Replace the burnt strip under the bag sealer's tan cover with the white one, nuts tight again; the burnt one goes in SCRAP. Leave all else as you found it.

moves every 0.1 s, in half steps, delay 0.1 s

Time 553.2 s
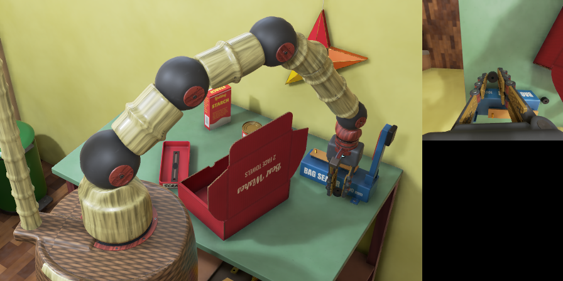C540 R589827591501600500408500540026e526682554

R523438541502460501500
R527452550500460500500
R534472558500460500500
R536484562500460500500
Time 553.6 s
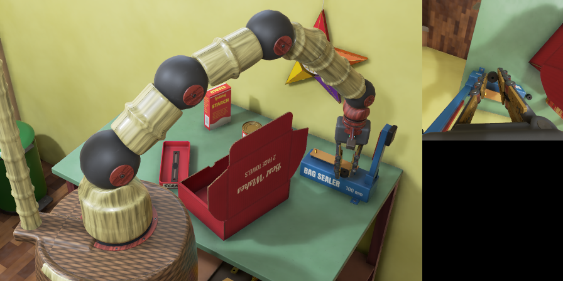C540 R594818599500600500401500515026e525681556

R535498564500460500500
R536504562501460498500
R529512554503464499500
R521518540503470499500
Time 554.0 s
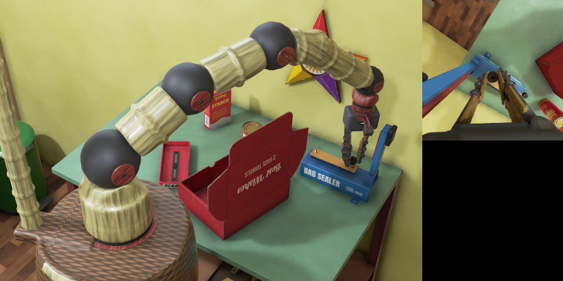C540 R602818612499600499401499487026e527692562

R511518520503482499500
R503514506502490497500
Re508518509
hold
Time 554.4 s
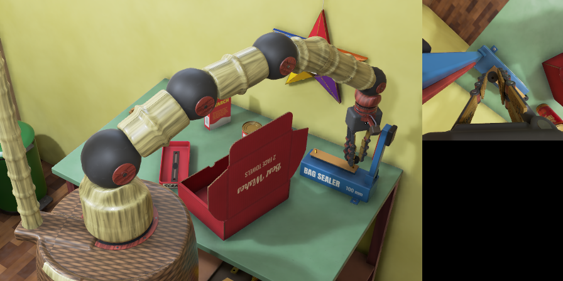C540 R605822616500600500403500475026e529700564

hold
R497498498
hold
hold
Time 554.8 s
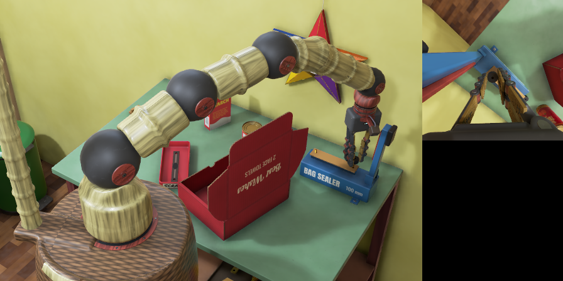C540 R605822616500600500403500475026e529700565

R497498498
R495500497
R495504497
R497506498
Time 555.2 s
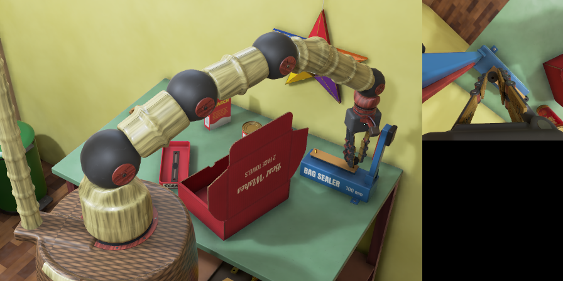C540 R604823616500600500403500475026e529700565

R497506498
R497506498
R497504498
R497506498
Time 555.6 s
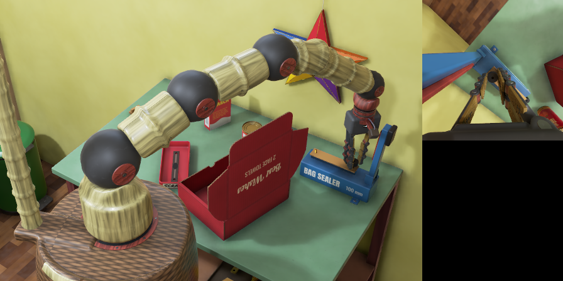C540 R604825616500600500403500475026e529701565

R497506498
R497504498
hold
hold
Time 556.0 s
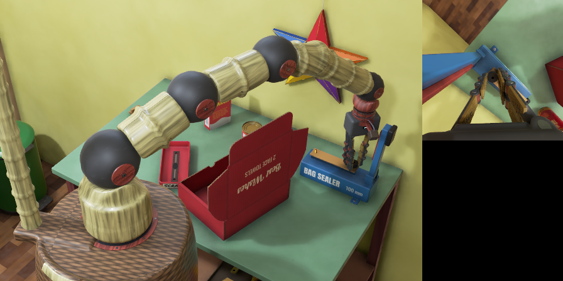C540 R604826616500600500403500475026e529703565

R498502499
R497502501500504500500
R497502501500526500500
R497502501500554500500
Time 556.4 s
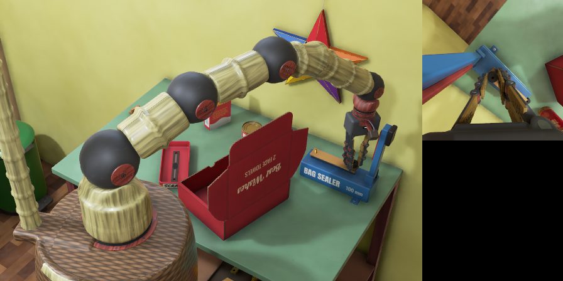C540 R604826616500600500403500477026e529703565

R497502501500586500500
R497502501500606500500
R497502501500618500500
R497502501500622500500
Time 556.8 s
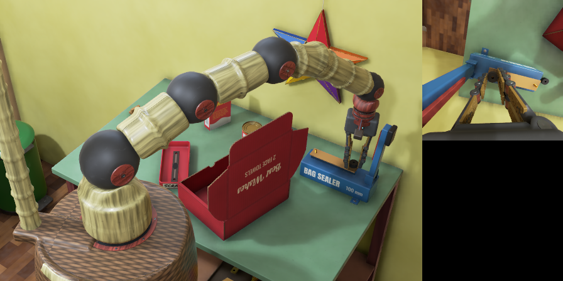C540 R604826616500600500407500537026e529703565

R498502499498622499500
R500502500498622499500
R500502500498622499500
R500502500498622499500
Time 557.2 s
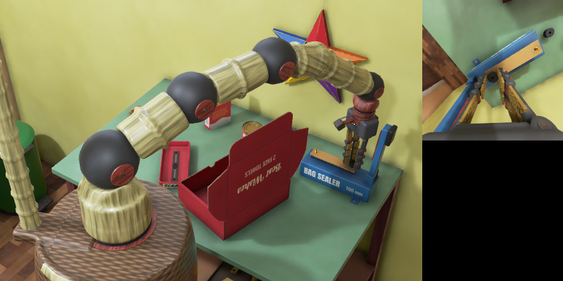C540 R604826616500600500466500594026e529704565

R500502500498620499500
R498502499498620499500
R498502499498622499500
R498502499498622499500
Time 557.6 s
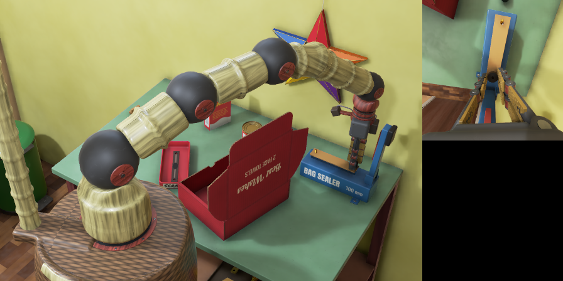C540 R604826616500600500547500589026e529704565

R498502499498622499500
R498502499498622499500
R499502497497622501500
R499502497497618501500
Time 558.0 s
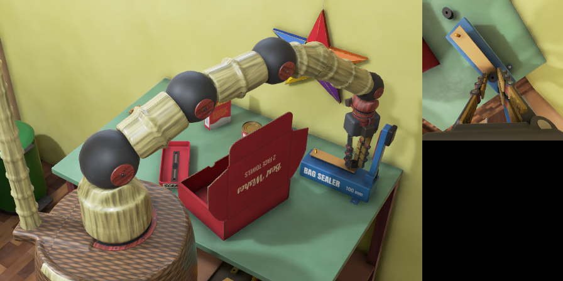C540 R604826616500600500597500524026e529704565

R499502497498600499500
R498502499500578500510
R498502499500546500500
hold
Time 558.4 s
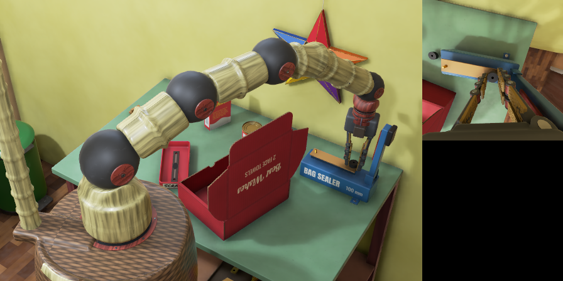C540 R604826616500600500592500462026e529704565

hold
R498502496500488500500
R498500496500450500500
R495494497501410498500
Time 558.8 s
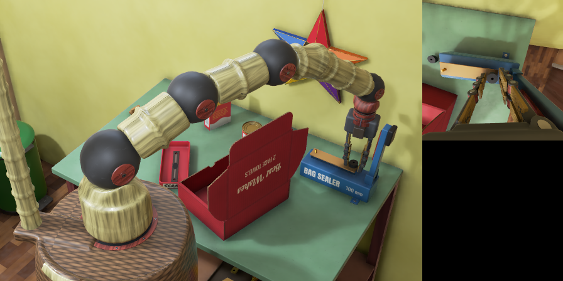C540 R605828616499600500593500464036e530705565

R495492497503386499500
R495494497503380499500
R497494498502380501500
R498496499500380500500
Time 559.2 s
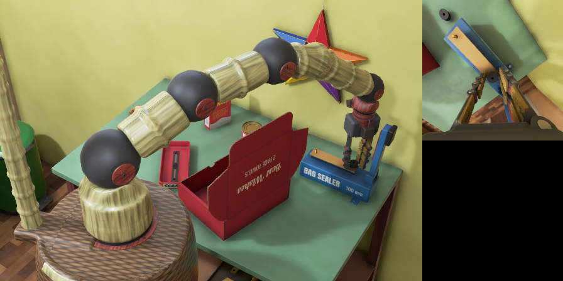C540 R604827616500600500592500540036e529704565

R498496499501380498500
R497496498503380499500
R495494497502380501500
R498494496502380501500
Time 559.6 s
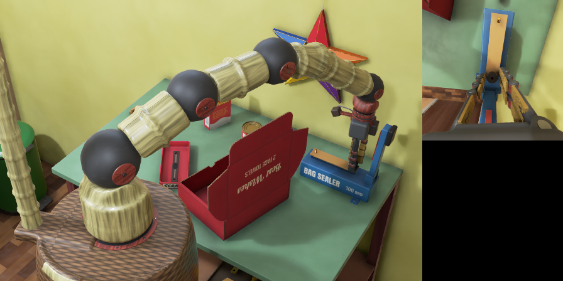C540 R604827616500600500532500595036e529704565

R497496498501380498500
R497496498501380498500
R497496498500380500500
R498496499502380501500
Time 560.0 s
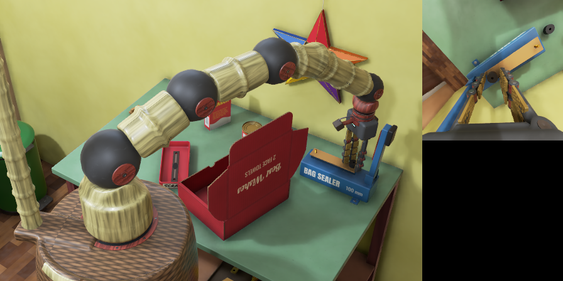C540 R604827616500600500451500587036e529704565

R497496498502380501500
R497496498503380499500
R498494496501380498500
R495496497501388498483
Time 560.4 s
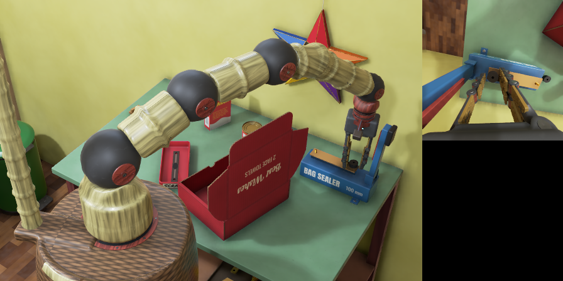C540 R605827617500600500402500522036e529704565

R497496498500428500500
hold
Re509510505
R497494498500510500500
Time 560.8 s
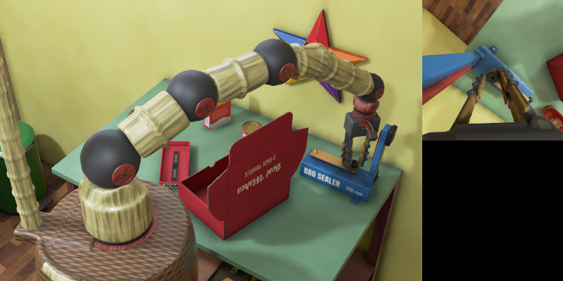C540 R605827616500600500402500480033e529705565

R497494498500548500500
R498494499500590500500
R498494499498614499500
R497494498498620499492
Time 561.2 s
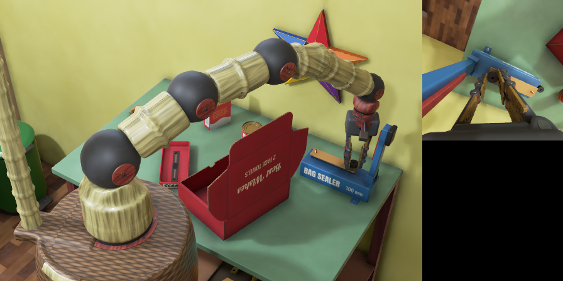C540 R604827616500600500402500521026e529704565

R497494498498620499500
R497494498498620499500
R497494498498620499500
R497494498498620499500
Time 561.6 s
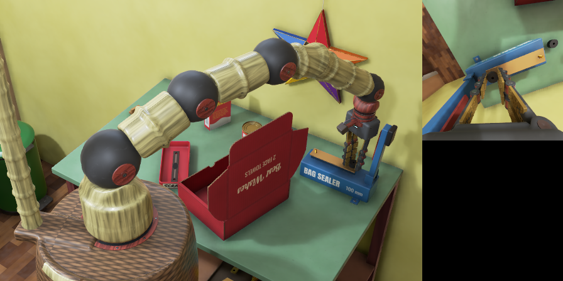C540 R605827616500600500450500586025e529704565

R497494498498620499500
R498494499498620499500
R498494499497620501500
R498494499497620501500
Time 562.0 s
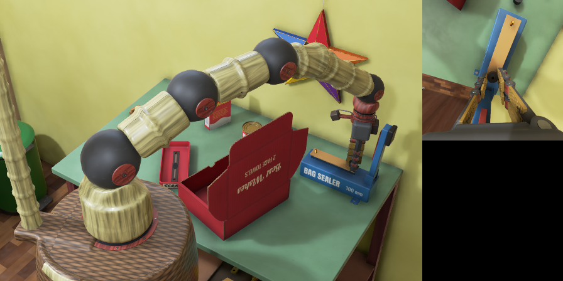C540 R604828616500600501540499592025e529704565

R497494501497620501500
R497494501497620501500
R497494501497620501500
R497494501497620501500
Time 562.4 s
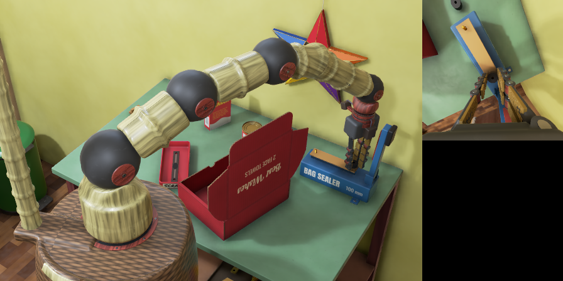C540 R604828616500600501591499541025e529704565

R498494499497620501500
R498494499499612502500
R498494499499574502500
hold
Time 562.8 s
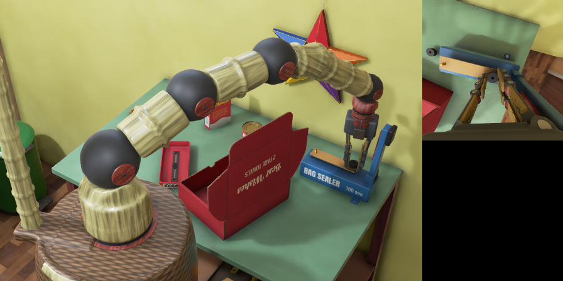C540 R604828616501600500593500464025e529704565

hold
hold
R497496498500500500500
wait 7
R498494499500502500510
hold
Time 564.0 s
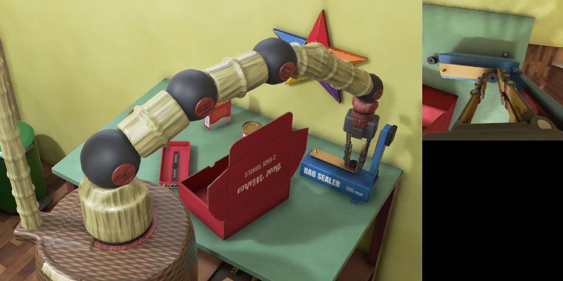C540 R604828616500600500591500459025e529704565

R498494499502498501500
R498494499502486501500
R498494499500450500500
R497496498500410500500
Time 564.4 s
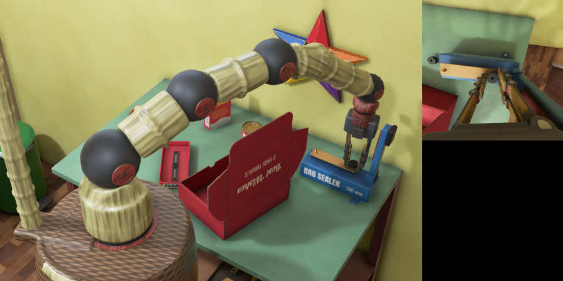C540 R605827616500600501592500461033e529704565

R497496498500386500500
R495496497502380501500
R495496497502380501500
R497496498503380499500
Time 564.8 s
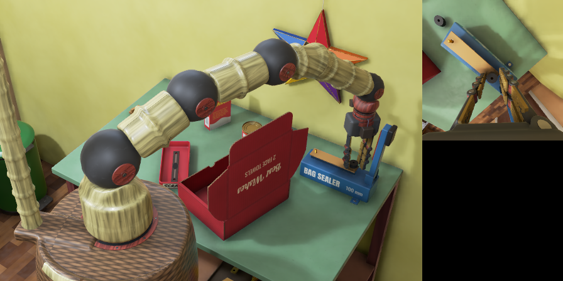C540 R605827617500600500595500530035e529705565

R498494496503380499500
R498496496500380500500
R497494498500380500500
R496496500502380501500
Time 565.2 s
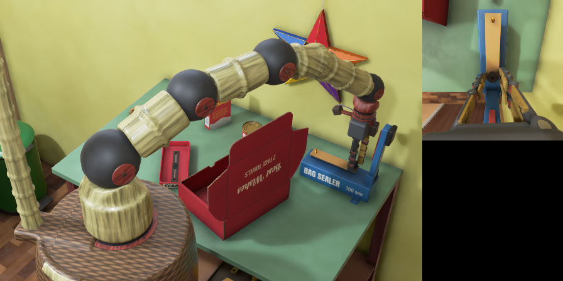C540 R605827616500600500542500591035e529704565

R497494498503380499500
R498496496503380499500
R498494496501380498500
R497496498500380500500
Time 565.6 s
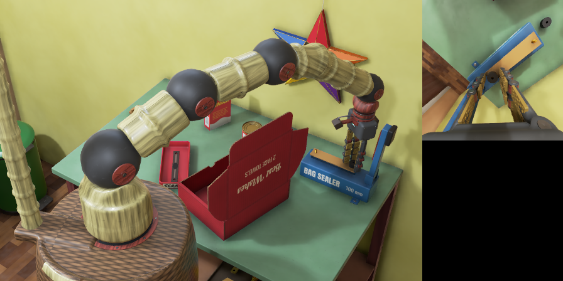C540 R604827616500600500460500592035e529704565

R498496499500380500500
R497496498502380501500
R497496498503380499500
R497494498503388499483
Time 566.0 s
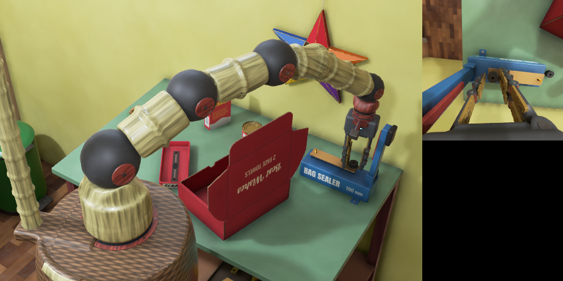C540 R605828616500600500405500532035e529705565

R497496498500428500500
R497496498500472500500
hold
R497494498501510498500
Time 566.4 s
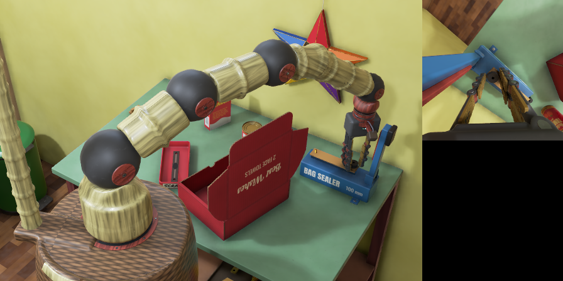C540 R604828616500600500402500480035e529705565

R497494498500548500500
R497494498500590500500
R497494498498614499500
R497494498498620499492
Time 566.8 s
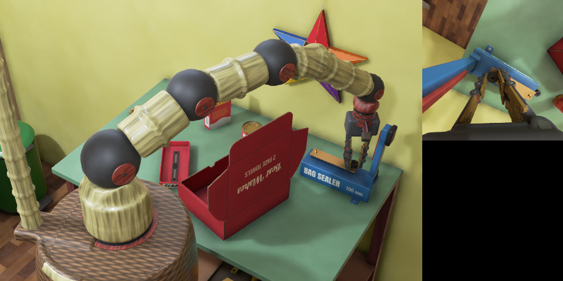C540 R604828616500600500401500510026e529705565

R497494498500620500500
R497494498500620500500
R497494498497620501500
R497494498497620501500
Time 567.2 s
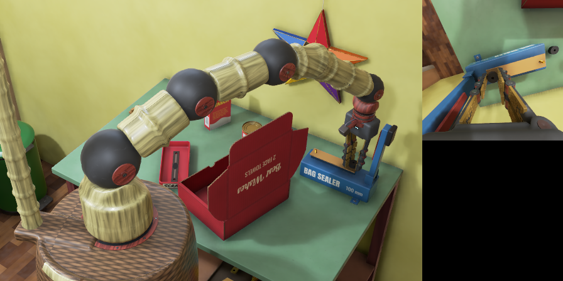C540 R605828616500600500441500581025e529704565

R497494498497620501500
R497494498498620499500
R498494499498620499500
R497494501497620501500
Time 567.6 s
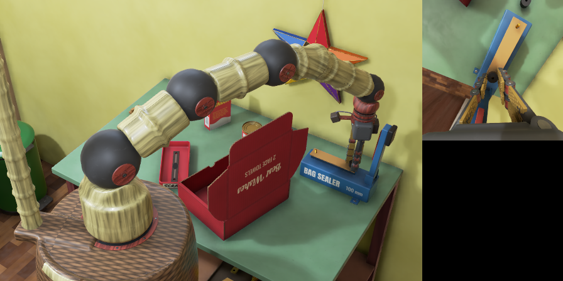C540 R604828616500600501520499598025e529705564

R497494501497620501500
R497494501497620501500
R498494499497620501500
R498494499497620501500
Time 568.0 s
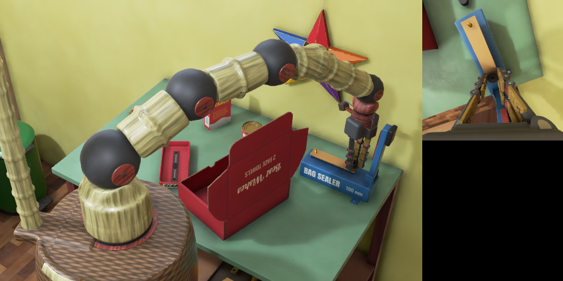C540 R604828616500600501586499550025e529704565

R498494499497620501500
R498494499499612502510
R498494499499574502500
R498494499499532502500
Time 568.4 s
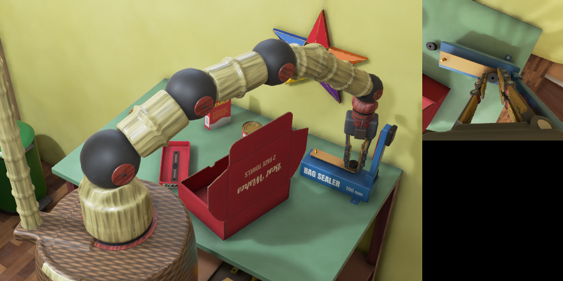C540 R604828616501600500596500471025e529705565

R498494499500504500500
R498494499502488501500
R498494499502448501500
R497496498500408500500
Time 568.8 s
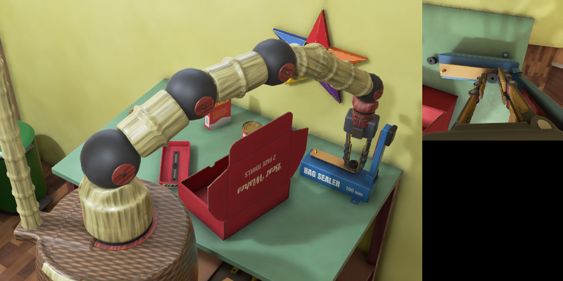C540 R605827617500600500592500460034e529705565

R495496497500386500500
R495496497502380501500
R495496497502380501500
R498496496502380501500
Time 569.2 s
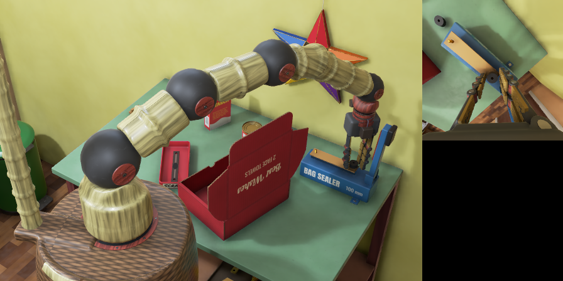C540 R605828616500600500595500530035e529705565

R497496498501380498500
R497496498501380498500
R497494498503380499500
R497494498502380501500
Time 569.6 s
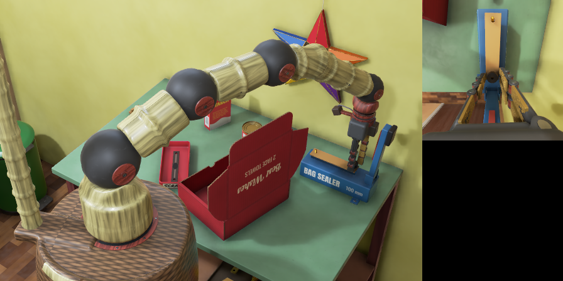C540 R604828616500600500541500591035e529705565

R498496496500380500500
R497496498500380500500
R497496498502380501500
R498494499503380499500
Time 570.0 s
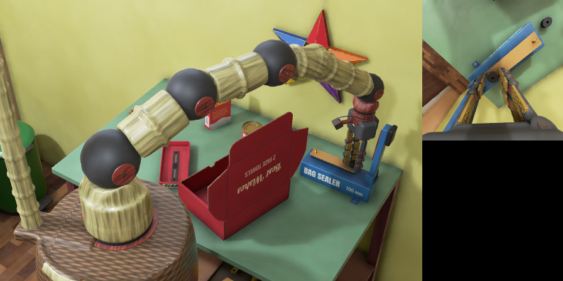C540 R604828616500600500451500587035e529705565

R499496497503380499500
R497496498501380498500
R495496497500380500500
R497494498500388500484
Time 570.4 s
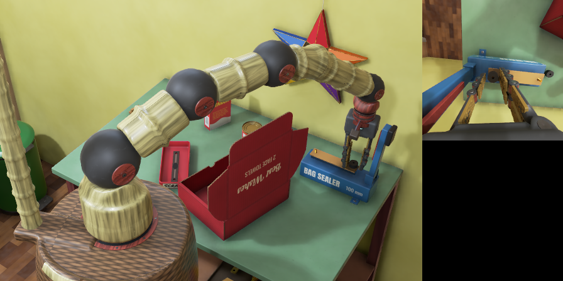C540 R605828616500600500405500532035e529705565

R497494498502428501500
R497496498
hold
R497496498501502498500
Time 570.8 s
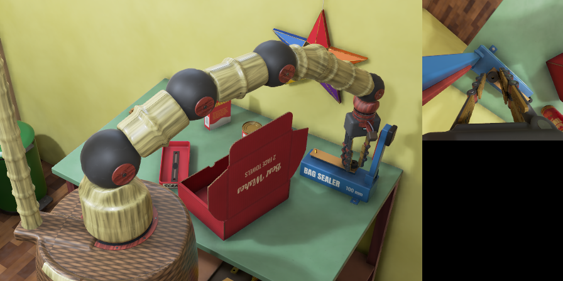C540 R604828616499600500402499480035e529706565

hold
hold
hold
hold
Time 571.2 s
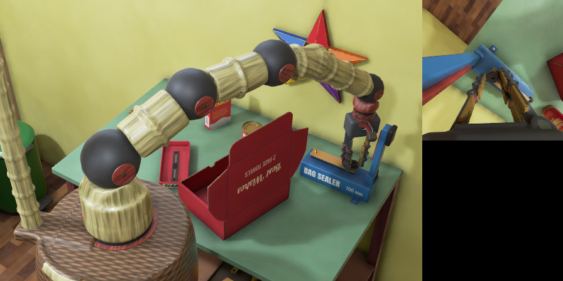C540 R604828616500600500402500480033e529705565

hold
hold
hold
R497496498500500500492
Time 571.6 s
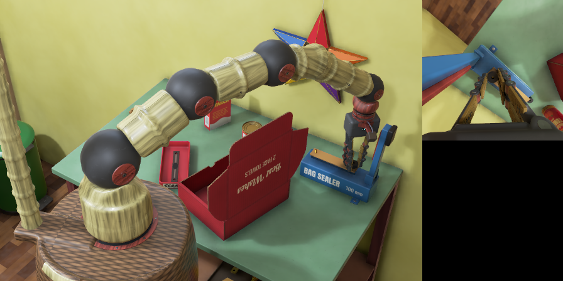C540 R604828616500600500402500481026e529705565

R497496498500508500500
R497496498500546500500
R497496498498588499500
R497496498497614501500
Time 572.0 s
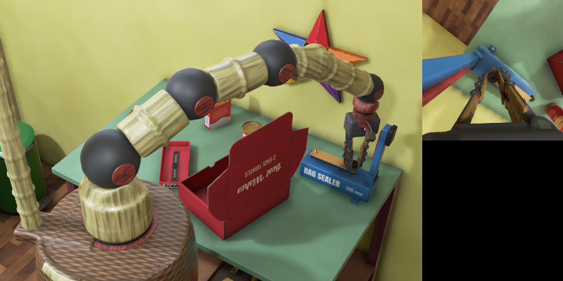C540 R604828616500600500400500492025e529705565

R497496498497620501500
R497496498498620499500
R497496498500620500500
R497496498500620500500
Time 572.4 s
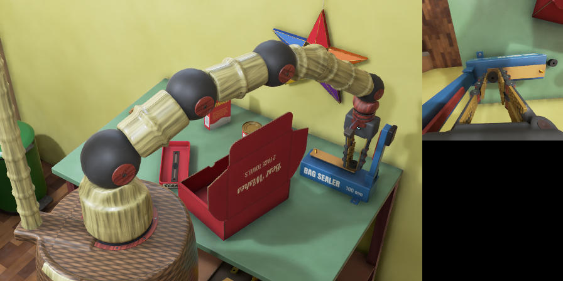C540 R605828616500600500433500574025e529705565

R497496498497620501500
R497496498497620501504
R496496500497620501500
R496496500498620499500
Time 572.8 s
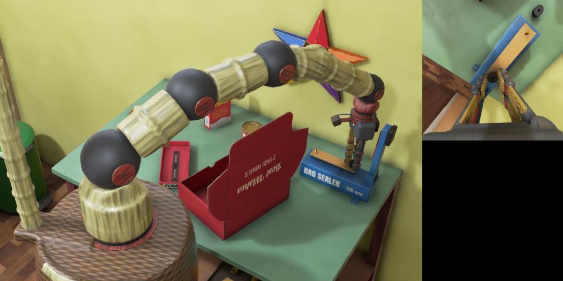C540 R605828616500600500500500600025e529705564

R497496501497620501500
R497496501497620501500
R497496501497620501500
R497496501497620501500
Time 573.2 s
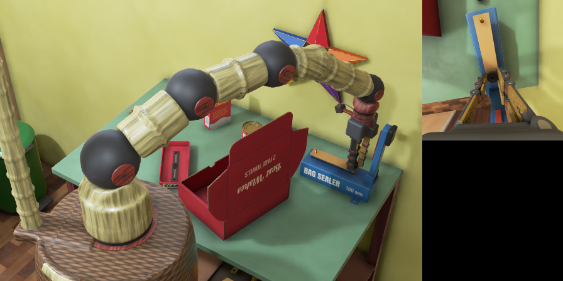C540 R604828616500600501574500567025e529705564

R497496501497620501500
R498496499497620501500
R498496499500612500510
R500494500500574500500
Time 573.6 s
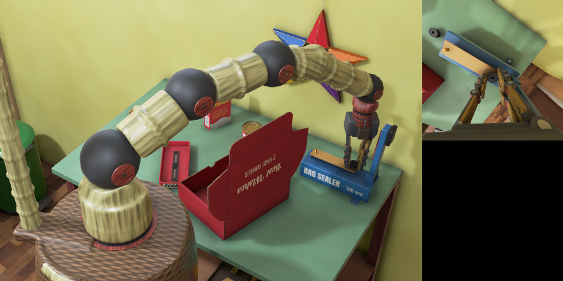C540 R604828616500600500600500490025e529706565

R500494500500532500500
R500494500500504500500
R498494499500488500500
R495496497500450500500
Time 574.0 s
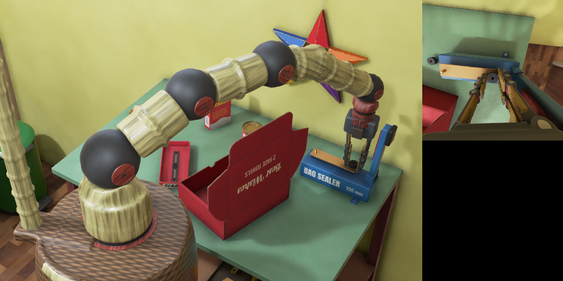C540 R605828617500600500591500458031e529706565

R495496497503408499500
R497494498503384499500
R498494496502380501500
R497496498500380500500
